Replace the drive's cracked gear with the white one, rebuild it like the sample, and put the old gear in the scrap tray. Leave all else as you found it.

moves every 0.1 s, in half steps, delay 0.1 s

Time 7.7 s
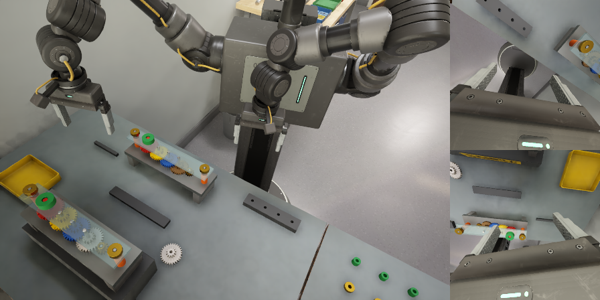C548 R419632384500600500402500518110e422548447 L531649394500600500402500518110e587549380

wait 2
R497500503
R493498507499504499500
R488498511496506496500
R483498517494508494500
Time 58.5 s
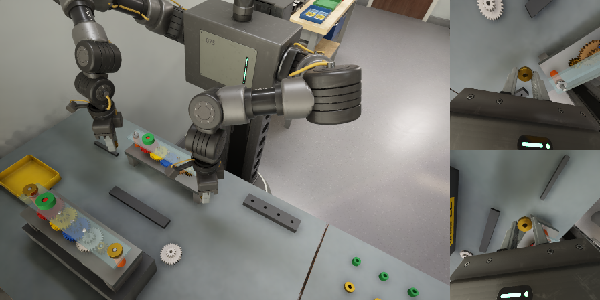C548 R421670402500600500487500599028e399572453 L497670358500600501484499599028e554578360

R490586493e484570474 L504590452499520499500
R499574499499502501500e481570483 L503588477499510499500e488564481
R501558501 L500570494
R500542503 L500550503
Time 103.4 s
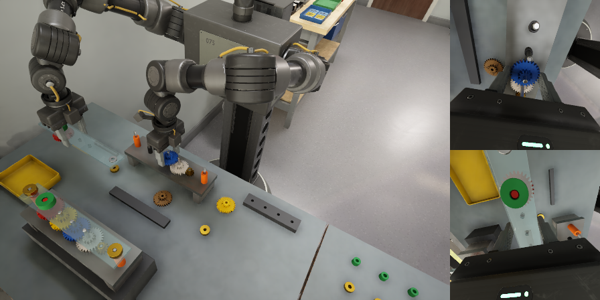C548 R398658397500600500550500587049e394573458 L465675398500600500556500583058e517581375

L500512500
L500510500
L500506500
hold
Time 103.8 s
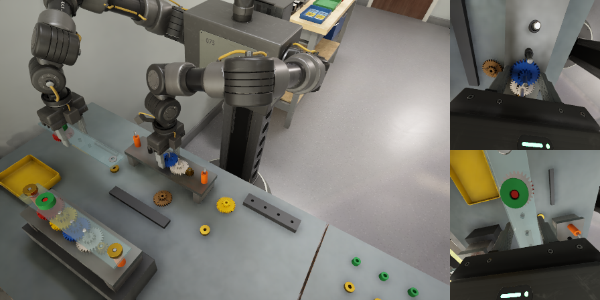C548 R398658397500600500550500587049e394573458 L465677398500600500556500583058e516583374

hold
L500500500500500500516
hold
hold
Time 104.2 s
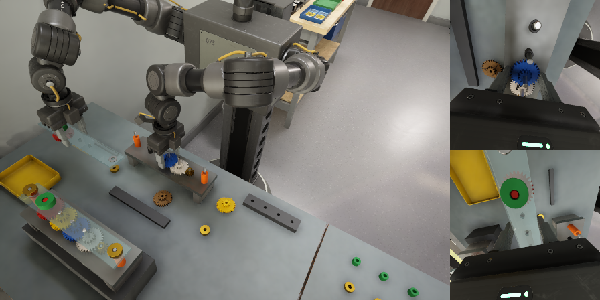C548 R398658397500600500550500587049e394573458 L465677398500600500556500583072e516583374

L501500501
L501496501
L501478501
L503458500
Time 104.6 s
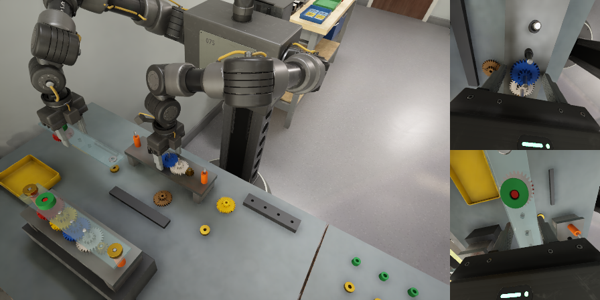C548 R398658397500600500550500587049e394573458 L465676398500600500556500583074e517582375

L510440496
L521436488
L543460475500498500500
L564494463500496500500
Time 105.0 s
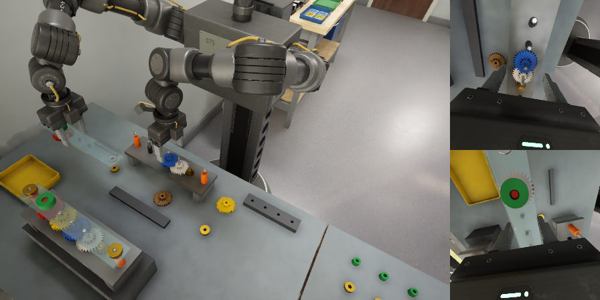C548 R398658397500600500550500587049e394573458 L470664396500600500555500583074e524575374

L582520452500496500500e572506456
L589532448e579512455
L590538449500496500500e581520455
L591540451e584526458
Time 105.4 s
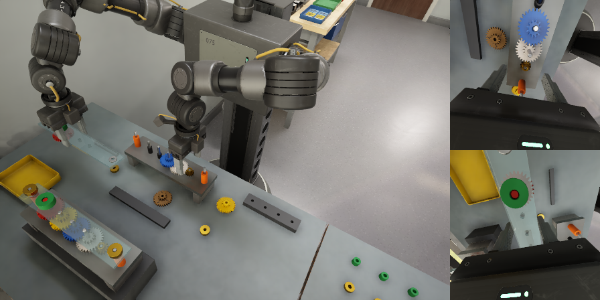C548 R398658397500600500550500587049e394573458 L487670386500600500553500585074e540577364

L590536449500496500500
L590538447
L586536451500496500500
L577536456
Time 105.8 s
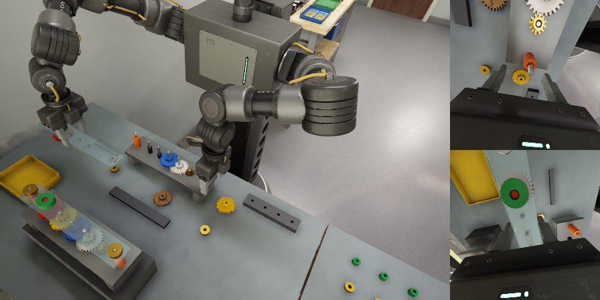C548 R398658397500600500550500587049e394573458 L505678375499600500551500586074e558584357

L554536470499498499500
L529536484
L510522493e503508497
L501510499e497500500
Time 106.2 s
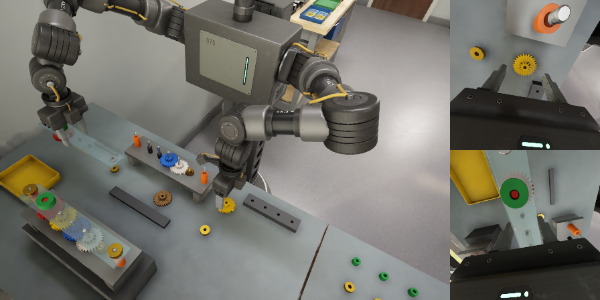C548 R398658397500600500550500587049e394573458 L513685371500600500550500586074e565588354

hold
hold
L501498501
L500502500
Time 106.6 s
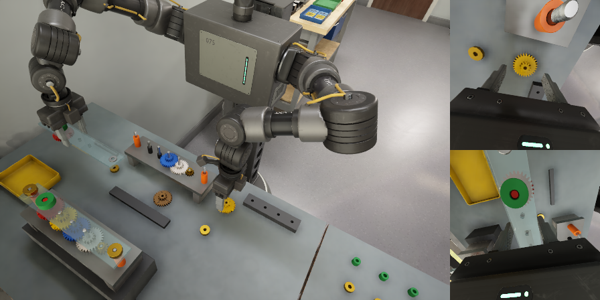C548 R398658397500600500550500587049e394573458 L513685370500600500550500586074e565588354

L500514500
L500526500
L500536500
L501538501
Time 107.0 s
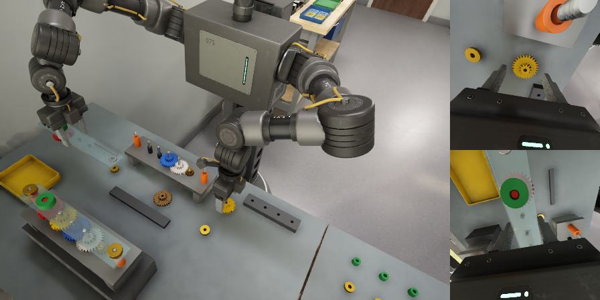C548 R398658397500600500550500587049e394573458 L513690370500600500550500586074e564592354

L501534501
L501522501
L500510500
hold
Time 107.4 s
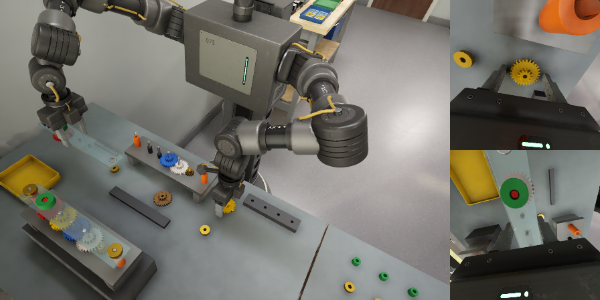C548 R398658397500600500550500587049e394573458 L513695370500600500550500586074e563596353

hold
L500500500500500500460
L500500500500500500460
L501500501500500500460
L501498501500500500490
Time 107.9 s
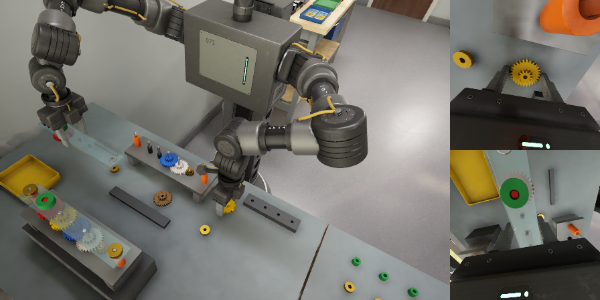C548 R398658397500600500550500587049e394573458 L513695370500600500550500586058e563596353

L500498500500500500490
L500498500500500500490
hold
hold
L500500500
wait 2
L501480501
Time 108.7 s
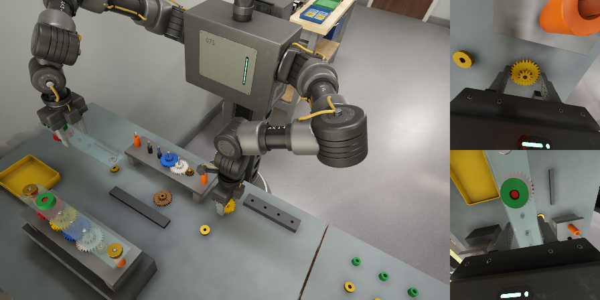C548 R398658397500600500550500587049e394573458 L513695370500600500550500586058e563596353

L501456501
L500422500e515440516
L499398501e519424523
L499384501e525418529
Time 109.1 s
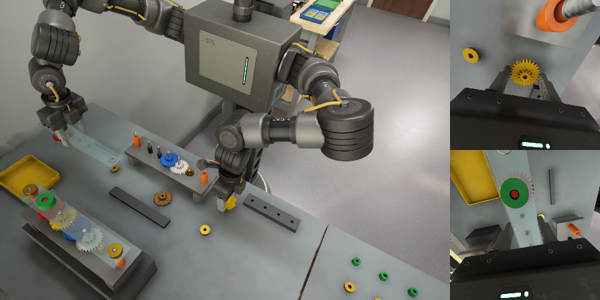C548 R398658397500600500550500587049e394573458 L513684370500600500550501586058e566585355

L500382503e525422532
L491388505e515428533
L479404512e495438532
L450440529e457456525
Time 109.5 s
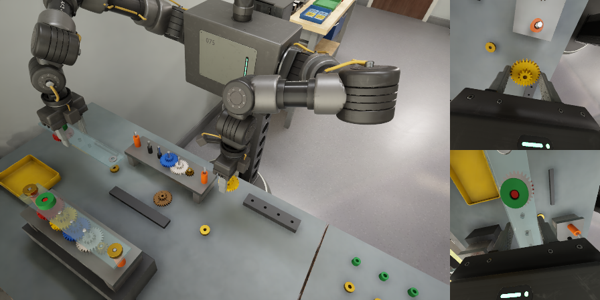C548 R398658397500600500550500587049e394573458 L512663371500600500550501586058e570574360

L423476544e420476518
L406502555e396492516
L397512560e391502519
L396516562e386508526
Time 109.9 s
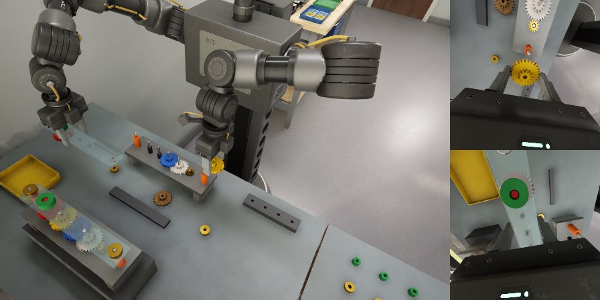C548 R398658397500600500550500587049e394573458 L496656380501600500550500586058e550568366

L397516560e388512533
L397518560e390514539
L397516560e396516545
L400516560e401516550
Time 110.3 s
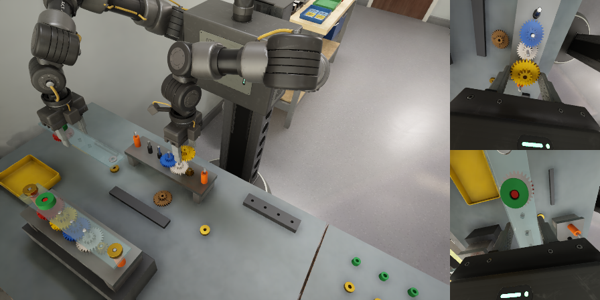C548 R398658397500600500550500587049e394573458 L475659393501600500550500586058e527570374

L408518555e411518552
L434522538
L463524522
L487516507
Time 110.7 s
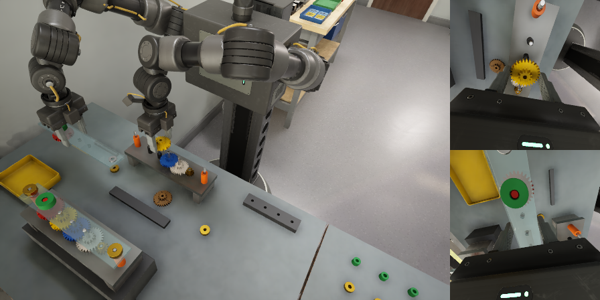C548 R398658397500600500550500587049e394573458 L459663403501600500551500586058e514573382

L497506500
hold
hold
L501500501500498500500
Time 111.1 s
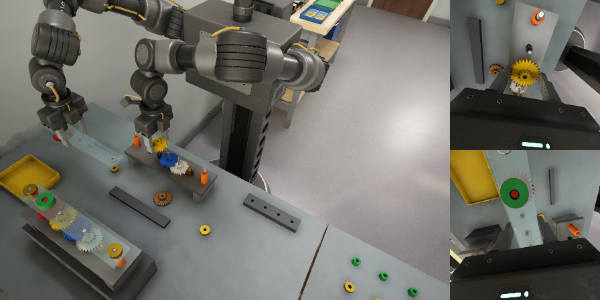C548 R398658397500600500550500587049e394573458 L457665403500600500550500586058e512575383

L501502501500496500500
L503506500500494500500
L501508499500494500500
L500510500
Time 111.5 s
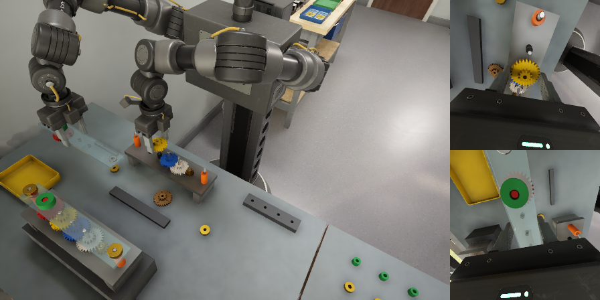C548 R398658397500600500550500587049e394573458 L457665404500600500548500588058e512575383

L500510500
L501510501
L501510501
L500510500
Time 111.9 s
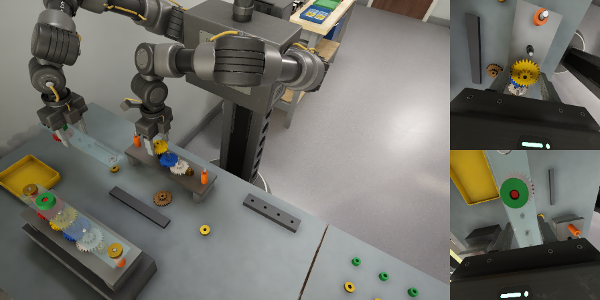C548 R398658397500600500550500587049e394573458 L457668403500600500547500588058e511577382

L500512500
L500512500
L501510501
L501510501
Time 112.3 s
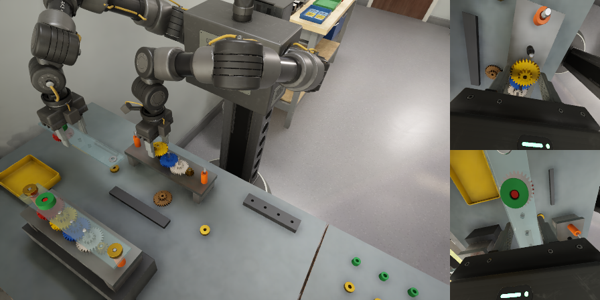C548 R398658397500600500550500587049e394573458 L457670403500600500547500588058e510579381

L501510501
L500512500
L500510500
L500510500
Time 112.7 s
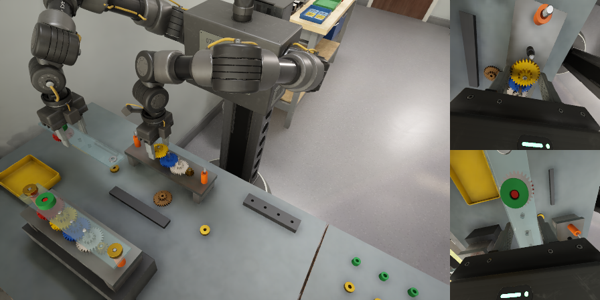C548 R398658397500600500550500587049e394573458 L457673403500600500547500588058e510581381

L501510501
L501510501
L500506500
L500502500
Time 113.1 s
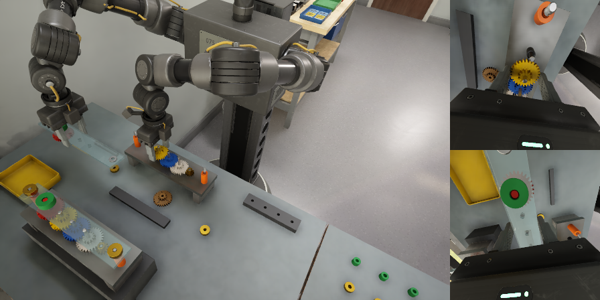C548 R398658397500600500550500587049e394573458 L457675403500600500547500588058e509582381

hold
hold
L501500501500500500516
hold
hold
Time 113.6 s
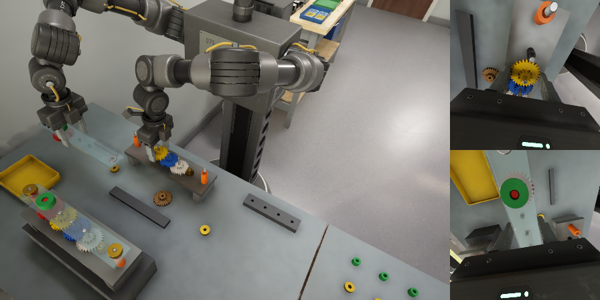C548 R398658397500600500550500587049e394573458 L457675403500600500547500588058e509582381

hold
L500500500
hold
L500488500
L501468501
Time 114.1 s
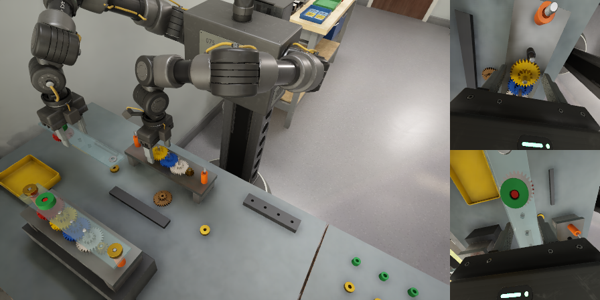C548 R398658397500600500550500587049e394573458 L457674403500600500547500588074e509582381

L503442497
L507418493e525442512
L517424478500494500500e537446504
L535454455500488500500e548468481
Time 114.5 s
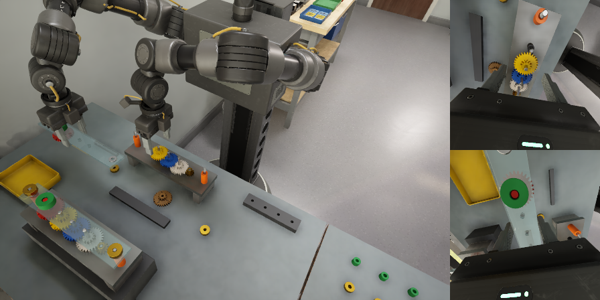C548 R398658397500600500550500587049e394573458 L458660401500600500546500589074e515572382

R511498500 L551492432500482500500
R530498499 L563518412500478500500
R551498501 L571534407501478499500
R568496504 L571536407500478500500
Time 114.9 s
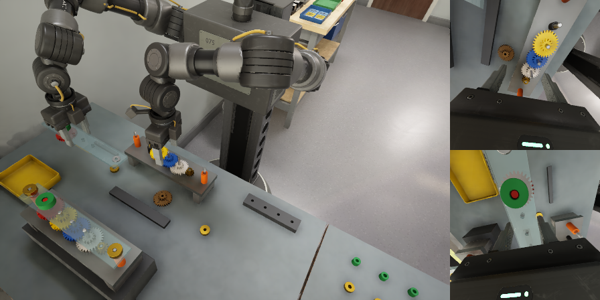C548 R402658397500600500550500587049e395572458 L468661388500600500534500594074e524572375

R576494507 L571536407500476500500e570524452
R579494507 L570536408500476500500e570524457
R576494507 L570536408500476500500e567526463
R578496506 L568538407500476500500
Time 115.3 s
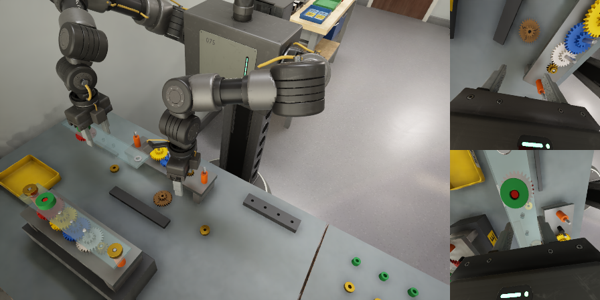C548 R419657399499600500550501587049e398571455 L484670366500600501517499599074e542579362

R578496506 L568540409499478499500
R578496506 L562546418497480500500
R578496506 L548550437499484501500
R575496506 L526552464500490500500
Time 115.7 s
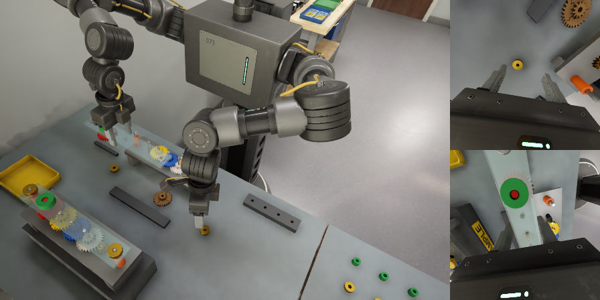C548 R433656399499600500550501586049e402570452 L496678350500600500503500600074e552585357

R575496506 L512540486
R576496507 L501520496
R576496507
R576496507e544490477
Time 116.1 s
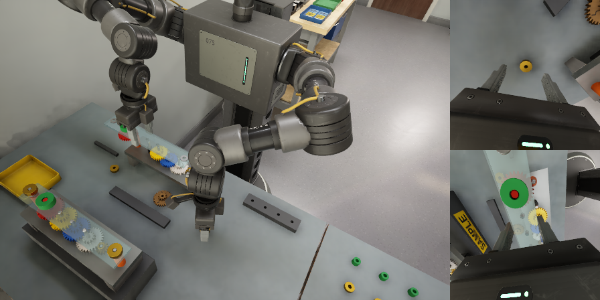C548 R451656400500600500550500586049e411569445 L498685347500600501500499600074e554591355

R566504506
R548516504
R524524502
R507522502 L499500501
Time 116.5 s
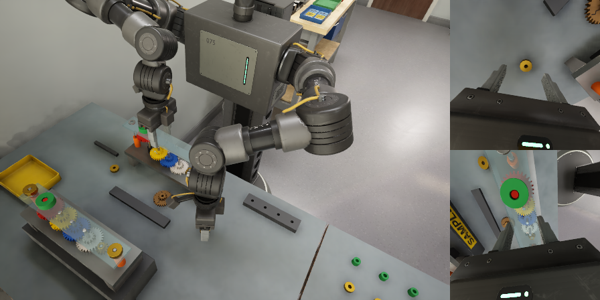C548 R461659401500600500550500587049e417570441 L498685347500600500500500600074e554591355

R501518501
R501516501
R500510500
hold
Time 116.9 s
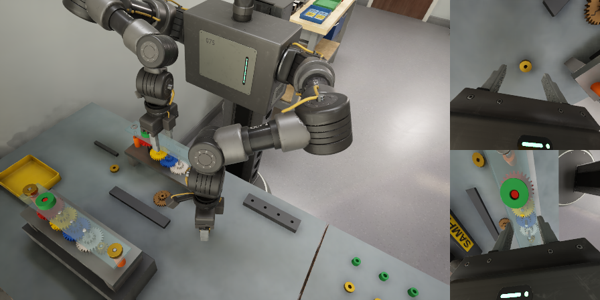C548 R461662401500600500550500587049e417572440 L498685347500600500500500600074e554591355

hold
hold
hold
R500500500
R500506500
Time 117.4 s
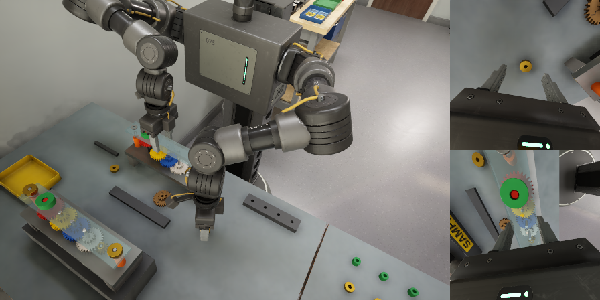C548 R461662401500600500550500587049e417572439 L498685347500600500500500600074e554591355

R500510500
R500510500
R500510500
R501510501
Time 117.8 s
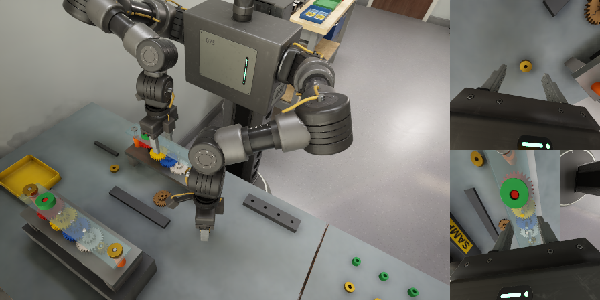C548 R461664401500600500550500587049e417574439 L498685347500600500500500600074e554591355

R501508501
R500508500
R500510500
R500510500
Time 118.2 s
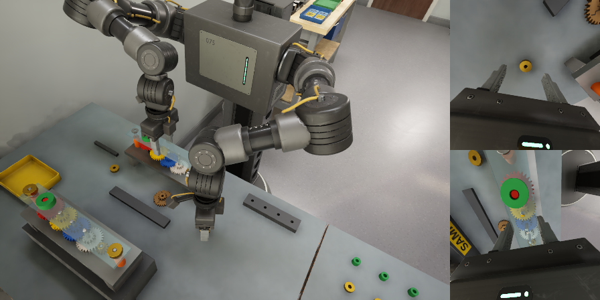C548 R461666401500600500550500587049e417575438 L498685347500600500500500600074e554591355

R500510500
R500508500
R501508501
R499510501
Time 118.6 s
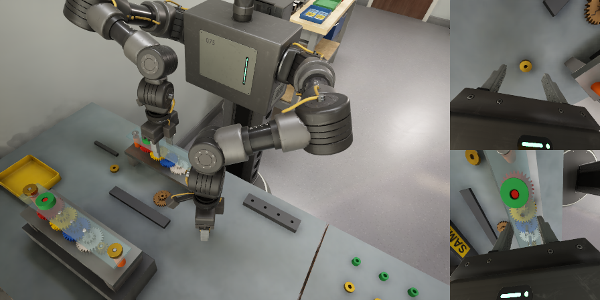C548 R461669401500600500550500587049e416577437 L498685347500600500500500600074e554591355

R500510500
hold
hold
R500500503500500500517
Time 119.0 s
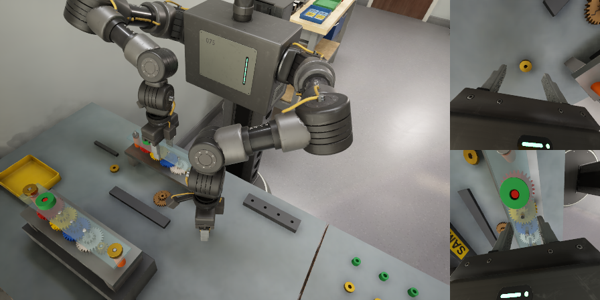C548 R461670401500600500550500587049e417578437 L498685347500600500500500600074e554591355

hold
R500502500
hold
R500500500
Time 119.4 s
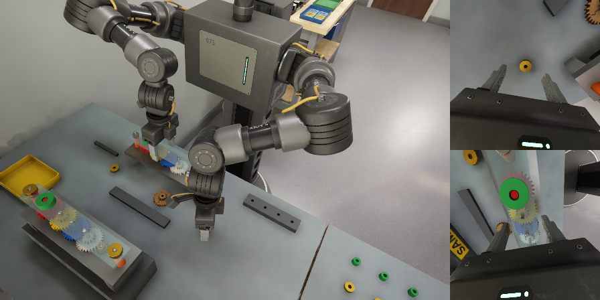C548 R461671401500600500550500587066e416578437 L498685347500600500500500600074e554591355

R500490500
R500474500
R493454501500498500500
R483434500500494500500
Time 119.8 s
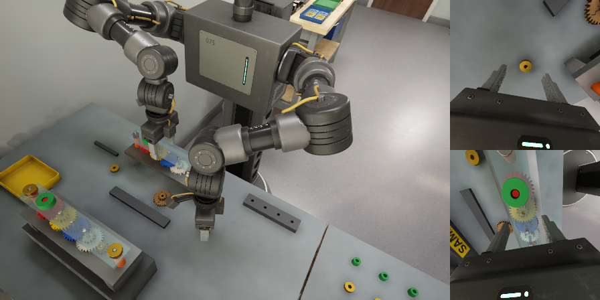C548 R461666401500600500550500587066e416575438 L498685347500600500500500600074e554591355

R458440499500486500500
R429466499500476500500
R405494497501468499500
R393510495501464499500e450500537
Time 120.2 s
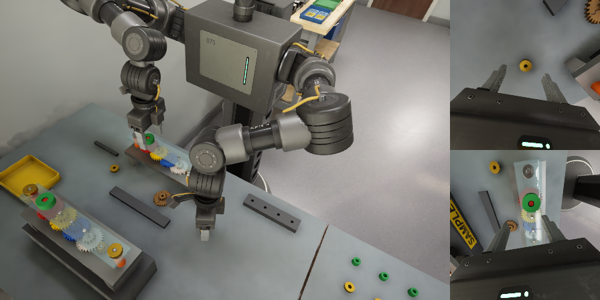C548 R448658401500600500536500593066e409570446 L498685347500600500500500600074e554591355

R387516495500462500500
R391518497499462501500
R401530495499466501500
R418552496500472500500
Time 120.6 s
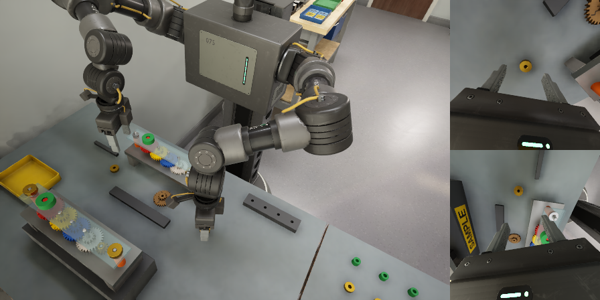C548 R426662400500600500510500599066e400572453 L498685347500600500500500600074e554591355

R445576498501482501500
R475594500
R493590501499498501500
R500568500
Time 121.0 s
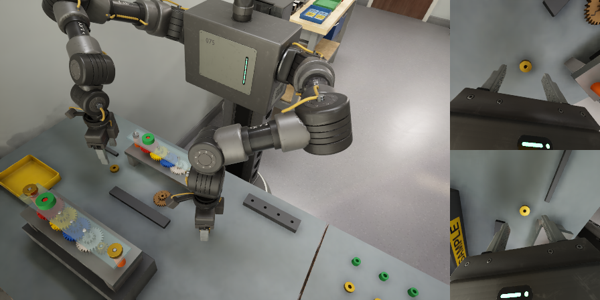C548 R418678400500600501502499600066e396580451 L498685347500600500500500600074e554591355

R500538500
R501516501500500500500
hold
hold
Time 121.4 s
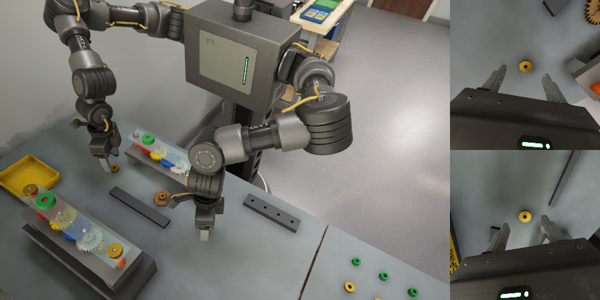C548 R418685400500600500502500600066e395586449 L498685347500600500500500600074e554591355

R501502499500500500480 L500502500500500500472
R500512500 L499512501
R500524500 L497524503500498500500e493510498
R499534501 L499534501
R500538500 L499538501
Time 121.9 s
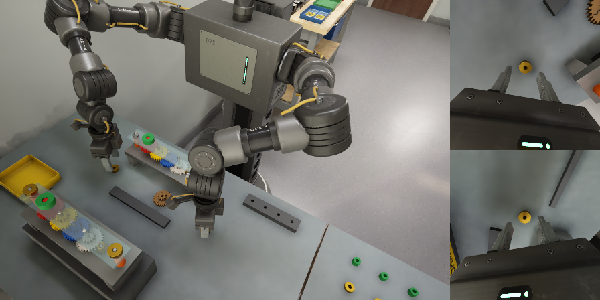C548 R418688399500600500502500600046e394589448 L498688347500600500500500600046e553593355

R500534500 L499536501
R500524500 L500526500
R501514501 L501514501
L501504501
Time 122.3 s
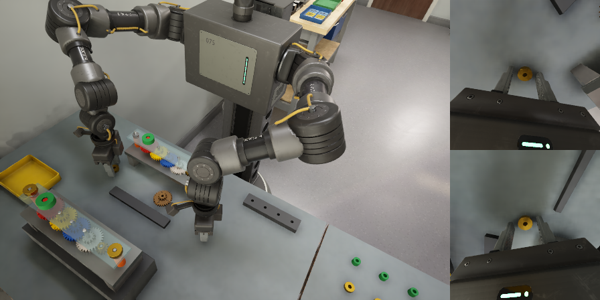C548 R418694399500600500502500600046e394593447 L498694347500600500499500600046e552597354

hold
hold
R500500500500500500460 L500500500500500500460
R500500500500500500460 L500500500500500500460
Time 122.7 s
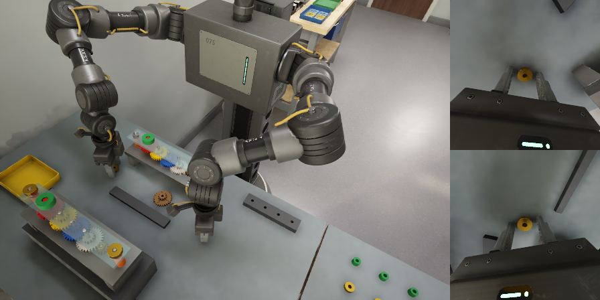C548 R418695400500600500502500600046e394593447 L498695347500600500499500600046e552597354

R499500501500500500460 L500500500500500500460
L500500500500500500464
R500500500500500500469
hold
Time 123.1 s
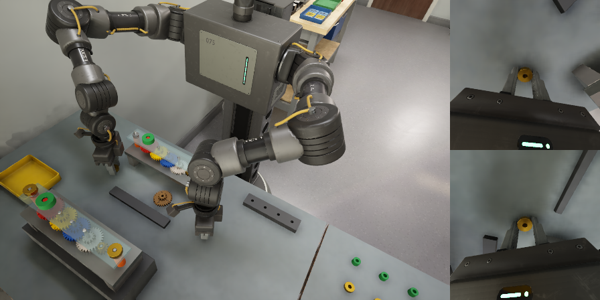C548 R418695400500600500502500600028e394593447 L498695347500600500499500600028e552597354

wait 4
R500484500 L500484500
R500464500 L500466500
R500432500e507448516 L500438500
R501404504500498500500 L501416504
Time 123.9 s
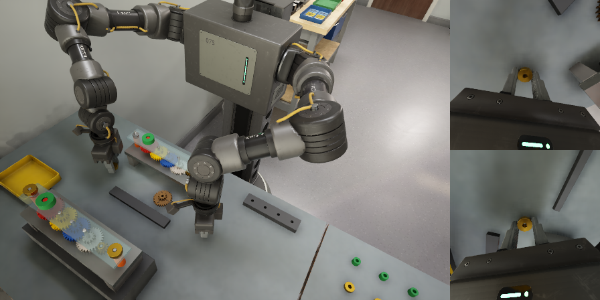C548 R418688399500600500502500600028e394588448 L498688347500600500499500600028e553593355

R506384506500494500500 L500402517500496500500e512434519
R512386513500488500500 L498406535500490500500e511436520
R525410523501472501500 L495422561499480499500e502446520
R537438536501454501500 L493442582500474500500e498458518
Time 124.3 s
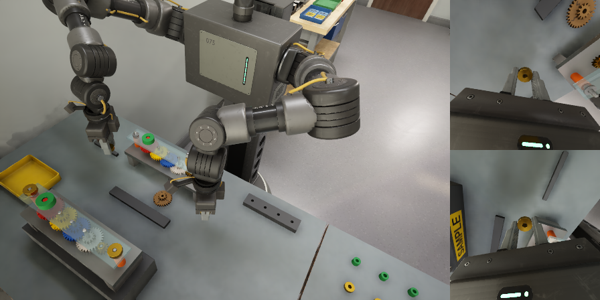C548 R420668401500600499495501600028e396576453 L497671352500600500495500600028e555583357

R547464543500444500500 L490456596501470499500e490452524
R550476546501442499500 L491460597501470499500e484452527
R550484546501440499500 L490464593500470500500e483462522
R546488542501446499500 L491472580500474500500e481474518
